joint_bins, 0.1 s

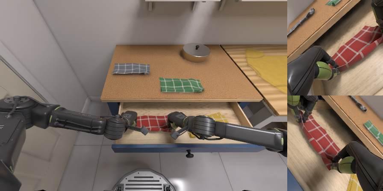R joints 47 58 -83 128 -156 55 -119, 367 -139 724, -4 8 -100, 92 40 0, 0, tips 14 41 126, 17 55 127, 7 45 63, -10 43 56, -22 42 51. L joints 68 35 -108 124 17 -72 97, 378 48 724, 0 -9 -100, -98 20 -2, 0, tips 14 -39 125, 16 -53 126, 7 -45 63, -10 -43 56, -22 -42 51. Torso joints 343. Base. Head 0 50. Camera 98 -1 1307, 64 0 -77, 0 -100 0

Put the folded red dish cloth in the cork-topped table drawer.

125 129 127 129 124 127 129 0 128 128 128 128 128 128 128 128 128 128 128 128 128 128 128 125 128 127 129 125 127 129 0 128 128 128 128 128 128 128 128 128 128 128 128 128 128 128 128 128 128 128 128 128
